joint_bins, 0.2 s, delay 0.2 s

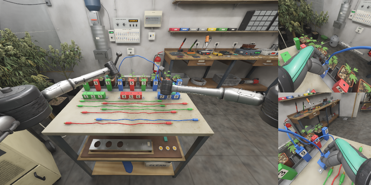R joints 98 35 -105 89 -147 73 -23, 694 -173 91, 68 26 -69, 34 -94 -2, 2, tips 16 35 124, 16 58 126, 6 45 62, -10 43 56, -22 41 51. L joints 92 23 -86 59 33 -58 127, 795 155 149, 63 -36 -69, -51 -86 -3, 2, tips 16 -35 124, 17 -58 125, 7 -45 62, -10 -43 56, -22 -42 51. Torso joints 241. Base. Head 0 28. Camera 149 0 450, 81 0 -58, 0 -100 0

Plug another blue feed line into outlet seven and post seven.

128 127 128 128 128 128 128 1 128 128 128 128 128 128 128 128 128 128 128 128 128 128 128 128 128 126 128 128 129 129 0 128 128 128 128 128 128 128 128 128 128 128 128 128 128 128 128 128 128 128 128 128
